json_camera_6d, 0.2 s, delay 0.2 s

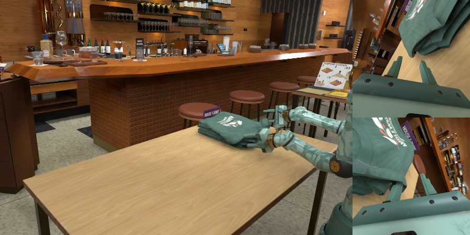R 533 -9 1679, -68 2 73, 4 -100 7, 46. L 361 117 1420, -67 7 74, 42 85 30, 46. Base. Camera 597, 3 -95 -30
{"right": {"position": [0.533, -0.009, 1.679], "rotation": [-0.733, -0.078, -0.676, 0.040, -0.997, 0.071], "gripper": 0.046}, "left": {"position": [0.361, 0.117, 1.420], "rotation": [0.610, -0.515, 0.602, 0.421, 0.855, 0.304], "gripper": 0.046}, "base": [0.000, 0.000, 0.000]}

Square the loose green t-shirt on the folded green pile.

{"right": {"position": [0.531, -0.009, 1.680], "rotation": [-0.733, -0.076, -0.676, 0.038, -0.997, 0.071], "gripper": 0.046}, "left": {"position": [0.361, 0.116, 1.420], "rotation": [0.610, -0.515, 0.602, 0.421, 0.855, 0.304], "gripper": 0.046}, "base": [0.000, 0.000, 0.000]}
